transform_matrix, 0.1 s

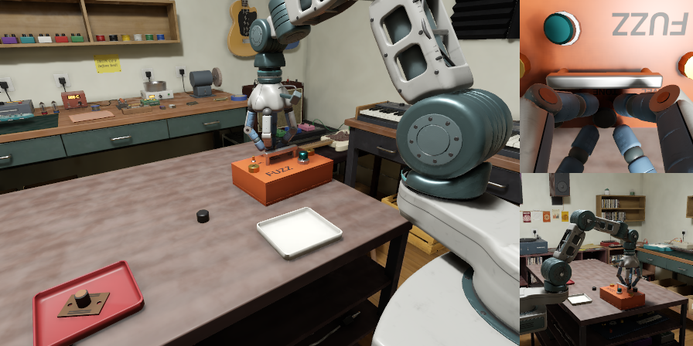R 634 -24 973, 0 0 -100, 69 72 0, 28, tips 0 -24 157, 23 0 157, 0 23 157, -24 0 157. Base. Camera 29 404 1222, 77 -50 -41, -55 -83 -3
matrix: -0.721 0.693 0.000 0.634 0.693 0.721 0.002 -0.024 0.001 0.001 -1.000 0.973; gripper: 0.028; thumb: 0.000 -0.024 0.157; index: 0.023 0.000 0.157; middle: 0.000 0.023 0.157; ring: -0.024 0.000 0.157
base: 0.000 0.000 0.000

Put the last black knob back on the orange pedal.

matrix: -0.721 0.693 0.000 0.624 0.693 0.721 0.002 0.002 0.001 0.001 -1.000 0.999; gripper: 0.030
